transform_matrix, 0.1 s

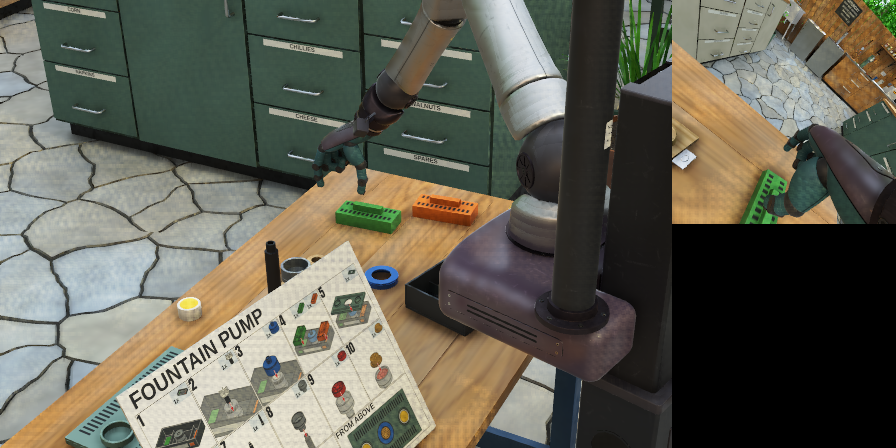R 628 -161 91, 0 0 -100, 95 31 0, 47, tips 15 5 125, 15 89 126, 6 44 75, -10 40 66, -22 39 60. Base. Camera -589 1086 1017, 61 -61 -50, -73 -68 -4
matrix: -0.315 0.949 0.000 0.628 0.949 0.315 0.000 -0.161 0.000 -0.001 -1.000 0.091; gripper: 0.047; thumb: 0.015 0.005 0.125; index: 0.015 0.089 0.126; middle: 0.006 0.044 0.075; ring: -0.010 0.040 0.066; little: -0.022 0.039 0.060
base: 0.000 0.000 0.000

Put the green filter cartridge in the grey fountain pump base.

matrix: -0.314 0.949 -0.002 0.604 0.949 0.314 0.000 -0.190 0.001 -0.001 -1.000 0.091; thumb: 0.015 0.004 0.124; little: -0.021 0.039 0.060
